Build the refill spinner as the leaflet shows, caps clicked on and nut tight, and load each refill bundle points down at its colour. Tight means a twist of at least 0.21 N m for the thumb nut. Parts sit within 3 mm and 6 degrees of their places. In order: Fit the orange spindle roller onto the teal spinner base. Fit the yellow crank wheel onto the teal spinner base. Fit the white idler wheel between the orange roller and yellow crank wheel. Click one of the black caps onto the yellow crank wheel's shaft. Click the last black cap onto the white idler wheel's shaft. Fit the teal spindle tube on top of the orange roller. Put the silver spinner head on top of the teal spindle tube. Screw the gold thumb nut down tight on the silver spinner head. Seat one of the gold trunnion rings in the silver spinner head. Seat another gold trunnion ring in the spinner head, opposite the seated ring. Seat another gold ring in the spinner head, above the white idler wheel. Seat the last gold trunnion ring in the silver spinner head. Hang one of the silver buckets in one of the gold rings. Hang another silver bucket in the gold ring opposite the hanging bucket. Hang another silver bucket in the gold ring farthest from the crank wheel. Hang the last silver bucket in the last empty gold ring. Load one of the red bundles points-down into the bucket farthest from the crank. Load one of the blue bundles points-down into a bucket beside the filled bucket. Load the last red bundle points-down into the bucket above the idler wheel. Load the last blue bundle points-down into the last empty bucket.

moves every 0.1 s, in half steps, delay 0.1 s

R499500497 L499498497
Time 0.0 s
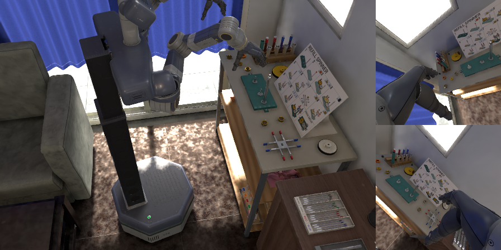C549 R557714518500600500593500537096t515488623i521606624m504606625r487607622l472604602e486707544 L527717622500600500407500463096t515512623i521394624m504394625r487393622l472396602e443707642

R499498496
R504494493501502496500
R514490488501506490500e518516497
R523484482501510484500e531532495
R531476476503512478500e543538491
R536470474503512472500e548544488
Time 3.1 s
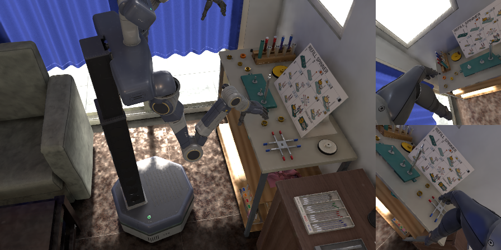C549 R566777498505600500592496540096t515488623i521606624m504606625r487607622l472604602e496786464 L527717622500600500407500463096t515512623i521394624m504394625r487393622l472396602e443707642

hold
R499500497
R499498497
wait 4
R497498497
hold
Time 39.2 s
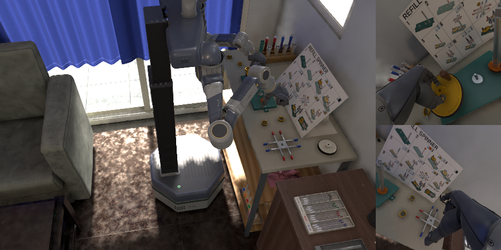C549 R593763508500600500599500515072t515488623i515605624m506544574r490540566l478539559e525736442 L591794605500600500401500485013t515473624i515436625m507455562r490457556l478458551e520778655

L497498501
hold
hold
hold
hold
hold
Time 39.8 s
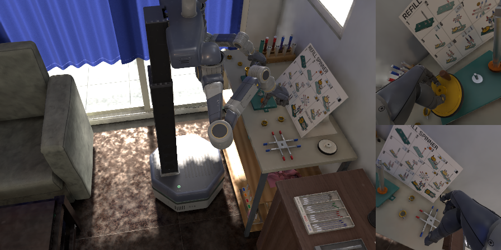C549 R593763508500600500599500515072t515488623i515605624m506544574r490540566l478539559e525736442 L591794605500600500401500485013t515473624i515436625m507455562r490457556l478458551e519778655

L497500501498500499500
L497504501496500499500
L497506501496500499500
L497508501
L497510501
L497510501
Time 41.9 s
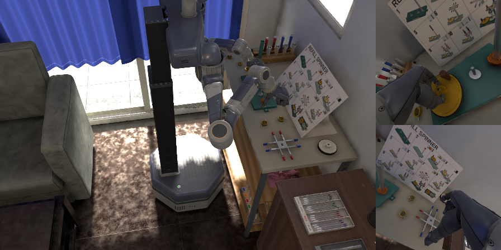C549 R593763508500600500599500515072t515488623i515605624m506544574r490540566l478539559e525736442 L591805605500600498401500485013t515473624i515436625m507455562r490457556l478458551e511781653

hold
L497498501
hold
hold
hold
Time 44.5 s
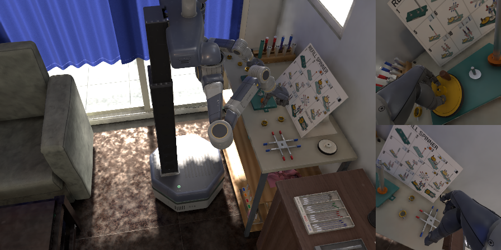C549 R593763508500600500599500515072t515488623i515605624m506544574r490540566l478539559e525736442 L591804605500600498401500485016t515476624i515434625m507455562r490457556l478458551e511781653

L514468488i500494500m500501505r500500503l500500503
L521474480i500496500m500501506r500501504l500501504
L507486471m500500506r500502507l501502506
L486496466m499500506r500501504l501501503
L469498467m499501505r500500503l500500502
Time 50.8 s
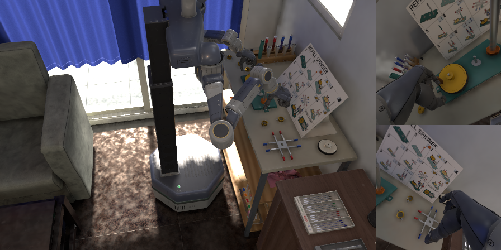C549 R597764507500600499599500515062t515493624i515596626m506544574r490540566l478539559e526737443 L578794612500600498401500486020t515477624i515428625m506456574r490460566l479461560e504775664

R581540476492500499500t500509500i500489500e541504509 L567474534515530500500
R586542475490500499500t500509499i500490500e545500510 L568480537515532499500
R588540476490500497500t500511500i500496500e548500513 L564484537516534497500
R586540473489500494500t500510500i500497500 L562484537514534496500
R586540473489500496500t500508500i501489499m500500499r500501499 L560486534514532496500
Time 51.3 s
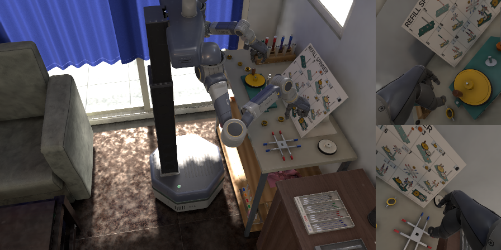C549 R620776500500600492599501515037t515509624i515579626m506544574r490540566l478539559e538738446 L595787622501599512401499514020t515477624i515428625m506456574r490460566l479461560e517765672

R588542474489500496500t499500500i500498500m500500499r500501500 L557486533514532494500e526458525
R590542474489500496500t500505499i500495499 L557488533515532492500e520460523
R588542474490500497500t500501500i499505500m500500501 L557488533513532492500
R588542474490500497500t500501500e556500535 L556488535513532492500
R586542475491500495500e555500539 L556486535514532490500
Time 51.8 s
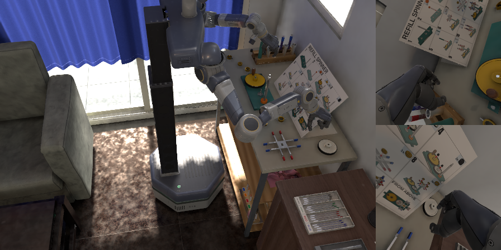C549 R643786493501598483599501515026t515517624i515573625m506544574r490541566l478539559e553739453 L611784630510597523409500542020t515477624i515428625m506456574r490460566l479461560e524754678

R570548478491500495500t500499500e546510540 L560486536514534490500
R551558485493500496500e535518536 L563486539512534489500
R527552494 L565486540510532489500
R507540498497500497500 L561486539510528489500
R496522499 L543500529507522490500
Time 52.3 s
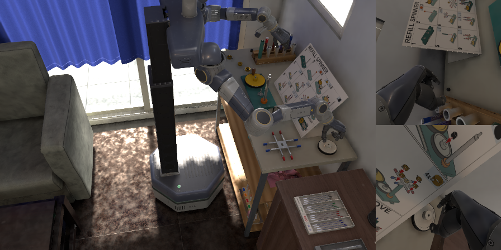C549 R663802487503597475599501515029t515517624i515577625m506544575r490541566l478539559e564742463 L631780642529591529429500570020t515477625i515428625m506456574r490460566l479461560e531746680

L526512517504514493500
R497498501500500500500 L510512507503506497500
hold
hold
hold
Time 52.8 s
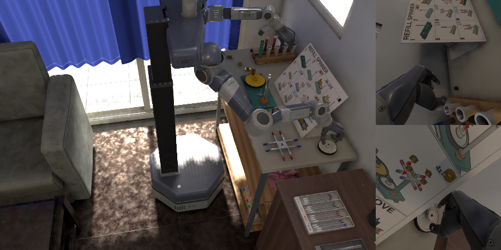C549 R663805487504597474599500515029t515516624i515577625m506544575r490541566l478539559e564744463 L639781646536589529437500578020t515477624i515428625m506456574r490460566l479461560e533745678

hold
R498512499t500505500i500495500
R500524500
R499524502t500505500i500495500
R499518502t500504500i500495500
Rt500504500
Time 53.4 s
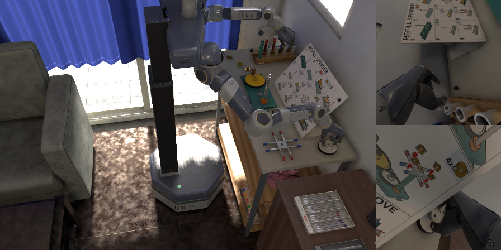C549 R663809487504597474599500515023t515520624i515573625m506544574r490541566l478539559e564745465 L639781646536589529437500578020t515477625i515428625m506456574r490460566l479461560e533745678

Rt500504500i500495500
Rt500504500i500495500
R498498499t500504500i500495500
Rt500505500i500495500
Rt500504499i500497499
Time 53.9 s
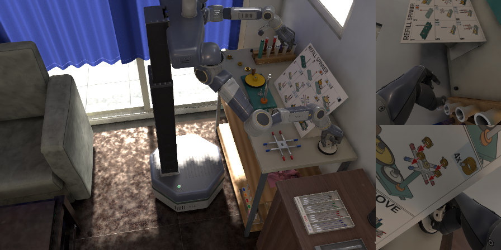C549 R663810487504597474599500515014t515526625i515566626m506544574r490541566l478539559e564746465 L639781646536589529437500578020t515477624i515428625m506456574r490460566l479461560e533745678

Rt501511497i502490497m500500498r500500498l500501499
Rt502518494i503483494m500500497r500500497l501500497
R498496499t502520494i503481494m500500497l501501497
R499480497i503480493m500500497r500500497
R502458492501498498500m500500497r500500497l501501498
R508436482500496500500m500500497l500500498e506464487
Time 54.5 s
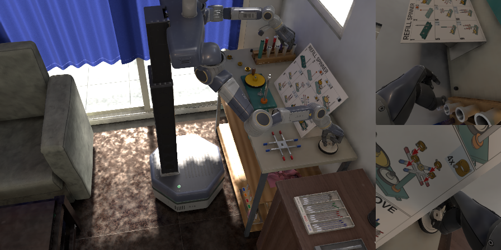C549 R663809487504597474599500515012t515528624i516565625m506544571r490541563l479540556e564746465 L639781646536589529437500578020t515477625i515428625m506456574r490460566l479461560e533745678

R515420473500494500500m500500497r500500497l500500498e511454487
R521410467500492500500e511456491
R519406466500490500500i502481494m500500497r500501497l500501498e513456494
R514400477500490500500e511452493
R506398489500490500500m500500497r500501498l500501498e512454495
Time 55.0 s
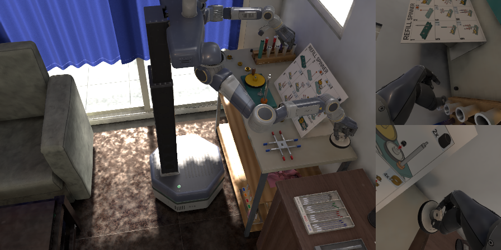C549 R669785479506597475597500523012t515528624i515565625m506544566r490541558l479540553e565735461 L639781646536589529437500578020t515477624i515428625m506456574r490460566l479461560e533745678

R498396506500492500500e508454496
R489398520500494500500m500501498r499501498l500501499e504450495 L497498501
R474410540500494500500
R461424557
R449438566
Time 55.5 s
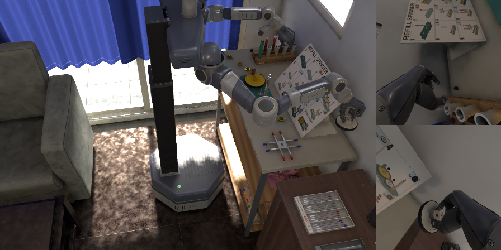C549 R666759485508597475595500530012t515528624i515565625m507545563r490542556l478542551e566722458 L639781646536589529437500578020t515477624i515428625m506456574r490460566l479461560e533745678

R442448570e496468494
R438464577e497474495
R436480580502502501500e505486504
R439492585e511488510
R442500589499498502500e517490514
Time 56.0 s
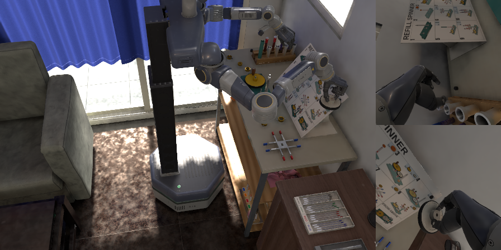C549 R651749503508597475596499529012t515528624i515565625m507545563r490542556l478542551e564715456 L639781646536589529437500578020t515477625i515428625m506456574r490460566l479461560e533745678

R448508590499496502500e526498523
R452514592502494501500e532500531
R456524591500494500500e535506534
R459532590500492500500e538510539
R460536590501490503500e538510544
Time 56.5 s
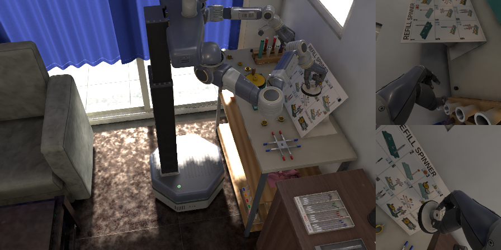C549 R636753530509597476594499533012t515528624i515565625m507545563r490542556l478542551e571714463 L639781647536589529437500578020t515477624i515428625m506456574r490460566l479461560e533745678

R462534591499488502500e539510548
R462534591500486500500e538514552 Le505502497
R460534590502486501500e535520555
R456536585502488501500e531518554
R448536582501490498500e530514558
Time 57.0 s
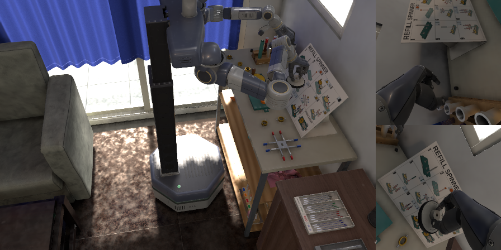C549 R626763556511597477590500544012t515528624i515565625m507545563r490542556l478542551e581718476 L639781647536589529437500578020t515477625i515428625m506456574r490460566l479461560e533745678

R441530580501492498500
R434522575500494500500
R429518572500496500500
R424518568500500500500e520508582
R423524563500506500500e516510587
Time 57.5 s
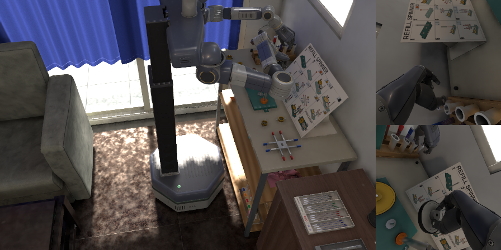C549 R609771577513597478587500549012t515528624i515565625m507545563r490542556l478542551e588722495 L639781647536589529437500578020t515477624i515428625m506456574r490460566l479461560e533746678

R426534554500512500500e509520591
R442550530500522500500e501536568
R461562502500530500500e495540547
R484564478500532500500
R501558465500532500500
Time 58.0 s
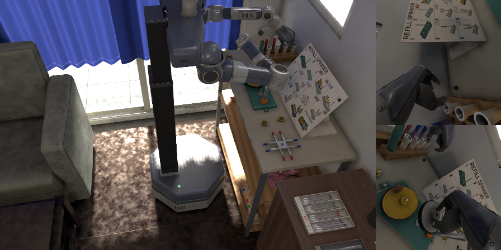C549 R594782586509597476594500535012t515528624i515565625m507545563r490542556l478542551e590729515 L639781647536589529437500578020t515477625i515428625m506456574r490460566l479461560e533745678

R507544466500526500500
R505532477500516500500t500519494r500501500
R504516489
R499506496500502500500
hold
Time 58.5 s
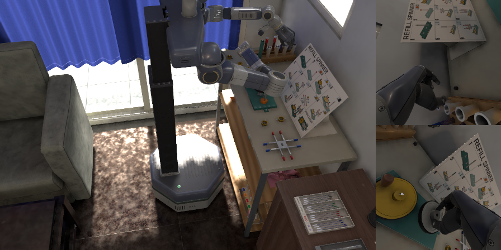C549 R595794580504597474599500516012t514528624i515565625m507545563r490543556l478542551e588736514 L639781647536589529437500578020t515477624i515428625m506456574r490460566l479461560e533746678

hold
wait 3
R499500497503500499500
R497502497
R497506495503500499500
R497508497t503519494
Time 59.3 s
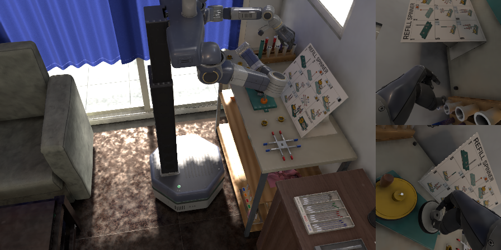C549 R595795580505597475599499515012t514528624i515565625m507545563r490543556l478542551e588737513 L639781647536589529437500578020t515477625i515428625m506456574r490460566l479461560e533746678

R497510497
R498510499e501496503
R498510499e501496503
R498510499e498506499
R499510497e498506499
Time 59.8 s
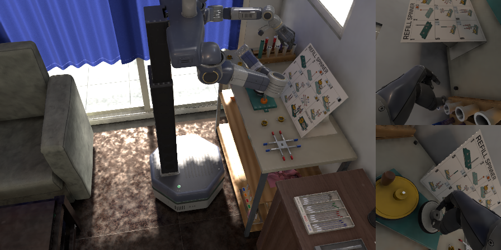C549 R595798579505597476599499515012t515528624i515565625m507545563r490543556l478542551e588737513 L639781647536589529437500578020t515477624i515428625m506456574r490460566l479461560e533746678

R499508497501500498500
R499508497
R496510499
R499510497
R499510497
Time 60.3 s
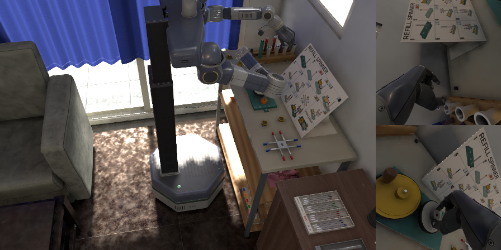C549 R595801579506597476599498515012t515528624i515565625m507545563r490543556l478542551e587739513 L639781647536589529437500578020t515477625i515428625m506456574r490460566l479461560e533746678

R499510497
R498508499
R498508499
R499510497
R499510497
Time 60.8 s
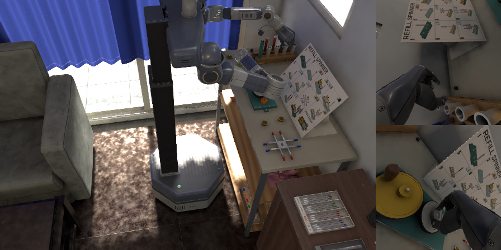C549 R595804579506597476599498515012t515528624i515565625m507545563r490543556l478542551e587741513 L639781647536589529437500578020t515477625i515428625m506456574r490460566l479461560e533746678

R499508497
R498506499
Rt501519495i504480493
hold
hold
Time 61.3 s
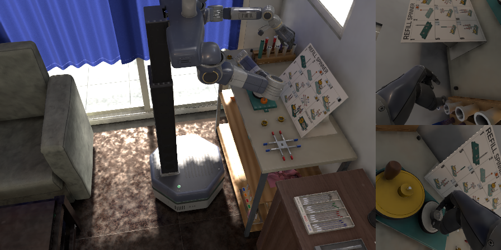C549 R595806579506597476599498515012t515528624i515565625m507545563r490543556l478542551e586742513 L639781647536589529437500578020t515477624i515428625m506456574r490460566l479461560e533746678

Rt501511497i501489497 L508510488
R496498499t501501500i499499500 L517524478e523500486
Rt501499500i499502500 L531540470
R499494497t501498500i500503500 L540552469
R499478497t501497500i500503500 L544564481
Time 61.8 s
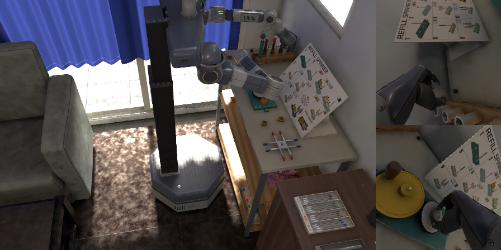C549 R595805579506597476599498515014t514526625i516566626m507545563r490543556l478542551e586741513 L643787643536589529437500578020t515477625i515428625m506456574r490460566l479461560e537746675

R501458498t500493500i500507500m500499502r500499502l500499501 L544570500501502498500
R506438500502500501500t500486500i500514500m500499506r500498503l501498503e511468493 L537566522
R517424499504500501500t500486500i500514500m500498507r500497504l501497504e513458487 L526556538501500498500
R544430487504500501500m500499507r500499506l501499505e509462467 L516540535
R569446474504500501500i499504500m500500505e504468449 L511526525
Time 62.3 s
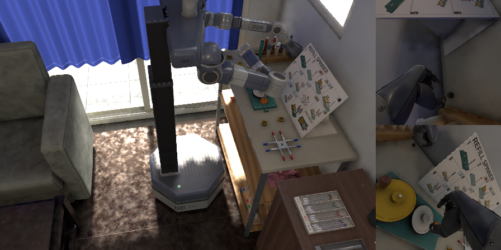C549 R597793580505597478599498515033t515513625i516580626m507543568r490541559l479540554e588735512 L654805645536589529438500578020t515477625i515428625m506456574r490460566l479461560e545751666

R581470457506500502500r500500504l500500503e496478434 L505512512
R578490441508500501500m500501502e488488425 L500502500
R557500422508500501500r500500502l500500502e478496407
R533502405506500500500e466500397
R512502397506500500500e454502395
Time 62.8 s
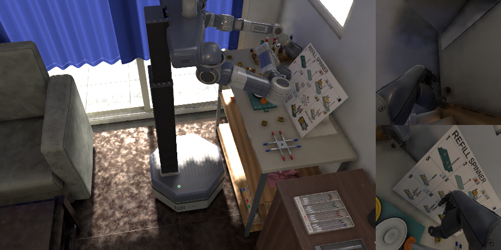C549 R616786567504598483599499515040t515509624i515584626m507544574r490540565l478539559e586730492 L656809649537588529438500578020t515477624i515428625m506456574r490460566l479461560e547752664

R500502397508500502500e442502393
R489502396508500502500e431498396
R485504396508500501500e419498400
R482502398506500500500e411496410
R481502397506500502500e404494421
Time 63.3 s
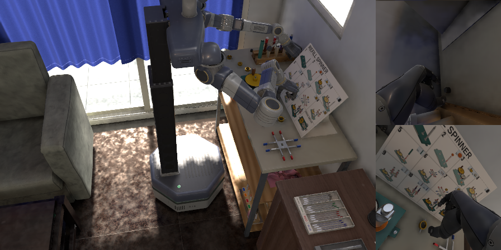C549 R617786538503599490599499515040t515509624i515584626m507544574r490541566l478539559e569730462 L656809649537588529438500578020t515477625i515428625m506456574r490460566l479461560e547752664

R481502397508500502500e397486429
R481504397508500502500e393484440
R481502397506500502500e395480454
R482502400506500502500e400472464
R484502407e414468474
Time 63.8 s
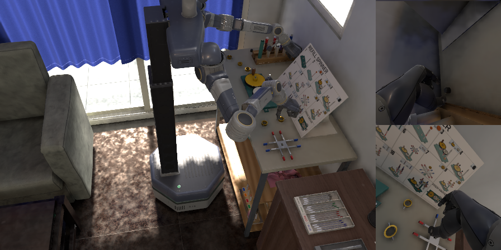C549 R612787510501600496599500516040t515509624i515584626m507544574r490541566l478539559e539726443 L656809649537588529438500578020t515477625i515428625m506456574r490460566l479461560e547752664

R485504417504500501500
R489512442
R493520468
R496514486
hold
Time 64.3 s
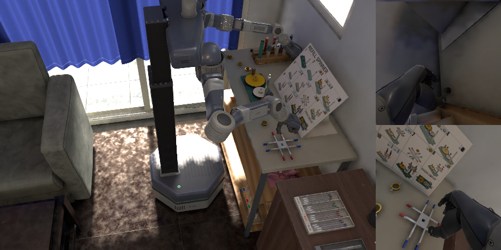C549 R609790491500600500599500516040t515509624i515584626m507544574r490541566l478539559e522721439 L656809649537588529438500578020t515477625i515428625m506456574r490460566l479461560e547752664

R497500501
hold
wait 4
R499498504
hold
hold
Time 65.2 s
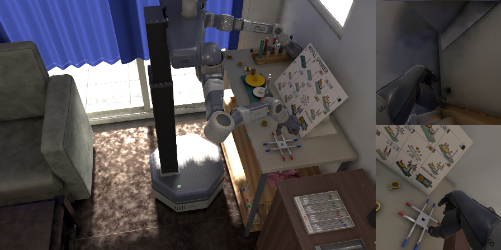C549 R609791491500600499599500516040t515509624i515584626m507544574r490541566l478539559e522722439 L656809649537588529438500578020t515477624i515428625m506456574r490460566l479461560e547752664

hold
L497512501t500495500i500505500
L497524501
L498524499t500495500i500505500
L500518500t500495500i500505500
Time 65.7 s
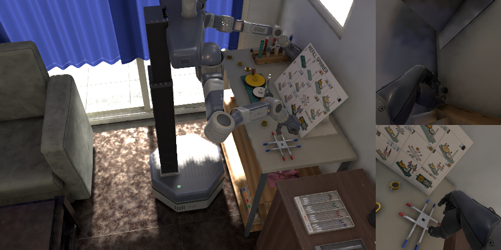C549 R609791491500600499599500516040t515509624i515584626m507544574r490541566l478539559e522722439 L656812649536588529438500578014t515473625i515432626m506456574r490460566l479461560e547753663

L497508501t500496500i500505500
Lt500496500i500505500
L497498501t500495500i500506500
Lt500495500i501506500
Lt500496499i500504499
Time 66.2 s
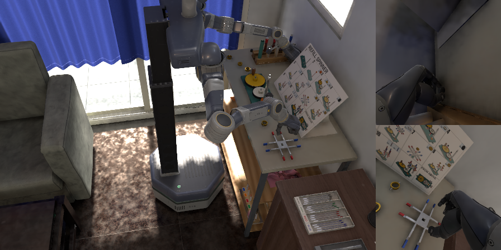C549 R609791491500600499599500516040t515509624i515584626m507544574r490541566l478539559e522722439 L656814649537588529438500578006t515468625i515438626m506456574r490460566l479461560e547754662

Lt501491496i502510496m500500498r500500498l500499498
Lt501485494i502515494m500500497r500500497l501500497
Lt501484494m500500497l501500497
L496496499i502514495m500500497r500500497l501500497
L496478499t502484495m500500497r500500497
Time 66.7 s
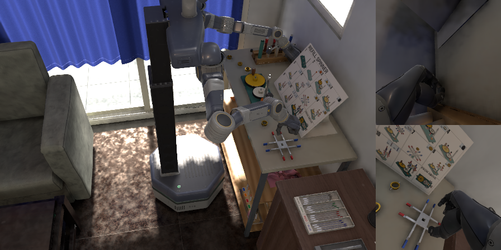C549 R609791491500600499599500516040t515509624i515584626m507544574r490541566l478539559e522722439 L656814649537588529438500578004t515467624i516440625m506456571r490460563l479461557e547754662

L492460498500498500500m500500497r500500497l500500498e496482520
L468456481m500500497r500500497l500500498
L439464461500496500500
L422472450500494500500m500500497r500499497l500499498
L415478443500494500500
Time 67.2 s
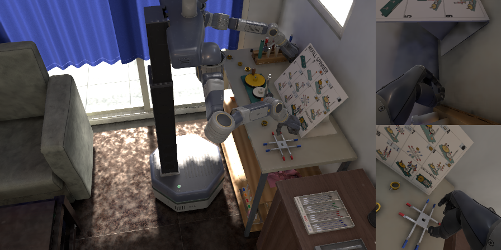C549 R609791491500600499599500516040t515509624i515584626m507544574r490541566l478539559e522722439 L649806644536588530436500577005t515467624i516440625m506456567r490460559l479461554e541753669

L412482440499494502500m500500497l500499498
L410484440499492502500r499499498e451526507
L411484442499492502500
L411484442500492500500
L411482442500492500500m500499499r500498499l500499499
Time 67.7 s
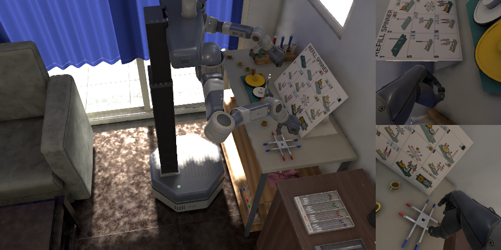C549 R609791491500600499599500516040t515509624i515584626m507544574r490541566l478539559e522722439 L623800626534588532431500572005t515467624i516440625m506456564r490458556l479459551e525760672

L411482442501492503500
L411484442501494503500
L411484442499494502500e476528477
L417486446499494502500e482524477
L427492453502496501500
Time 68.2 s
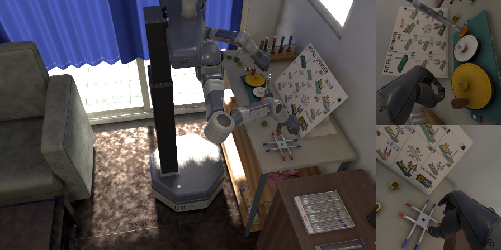C549 R609791491500600499599500516040t515509624i515584626m507544574r490541566l478539559e522722439 L599795610532588534426501567005t515467624i516440625m506455563r490457556l478458550e515770667

L451508470502496501500
L477524486
L491520495
L496508499
L497502501499500502500
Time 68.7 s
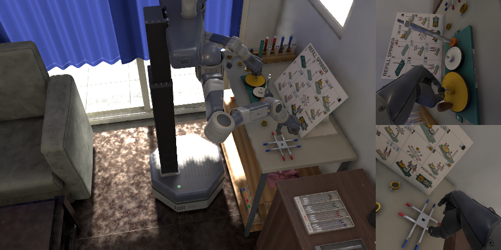C549 R609791491500600499599500516040t515509624i515584626m507544574r490541566l478539559e522722439 L590797604531588536424500565005t515467624i516440625m506455563r490457556l478458550e510775663

hold
hold
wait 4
L497502501
L499506502
L499510502
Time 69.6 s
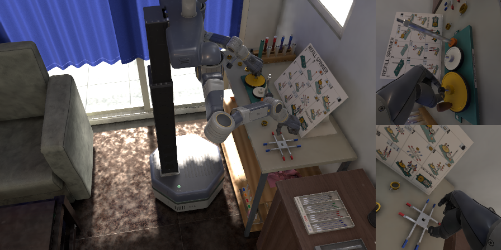C549 R609791491500600499599500516040t515509624i515584626m507544574r490541566l478539559e522722439 L590798604530588536424500565005t515467624i516440625m506455563r490457556l478458550e510775663

L498510499
L498510499
L497512501
L497510501
L497506501
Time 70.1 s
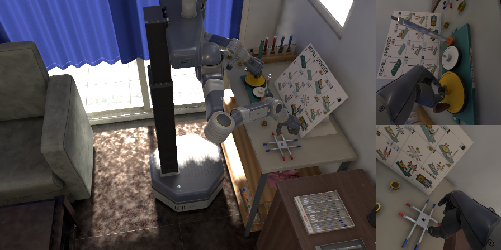C549 R609791491500600499599500516040t515509624i515584626m507544574r490541566l478539559e522722439 L590801604530588536424500565005t515467624i516440625m506455563r490457556l478458550e509775663

hold
hold
L499504502
L499508502t503480493i503519493
L499512502t504479493
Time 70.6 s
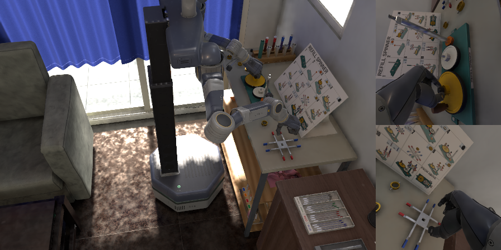C549 R609791491500600499599500516040t515509624i515584626m507544574r490541566l478539559e522722439 L590802604531588535424500565005t515467624i516440625m506455563r490457556l478458550e509775663

L499516502i503519492
hold
hold
L499504502
L499498502
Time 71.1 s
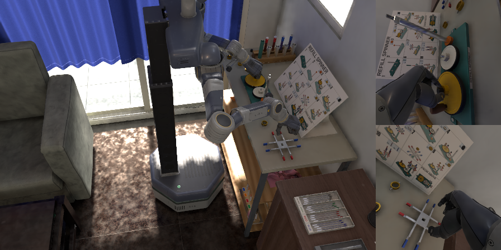C549 R609791491500600499599500516040t515509624i515584626m507544574r490541566l478539559e522722439 L590803604531588536424500565005t515468624i516441625m506455563r490457556l478458550e508775663

L499498502
hold
Lt503477492i503518493
hold
Lt502485495i502511496
L499498502t501495499i501504499
Lt500501500i500499500
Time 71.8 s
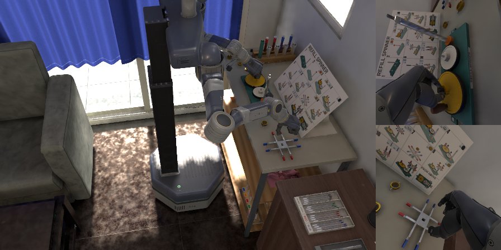C549 R609791491500600499599500516040t515509624i515584626m507544574r490541566l478539559e522722439 L590802604530588536424500565005t515468624i516441625m506455563r490457556l478458550e509775663

L499496502t500502500i500498500
L497494501t500503500i499497500
L497480501t500504500i499496500
L498466508498496499500t500508500i500492500m500502503r500502504l500501503
L496462532497486503500t500506500i500493500m500501503
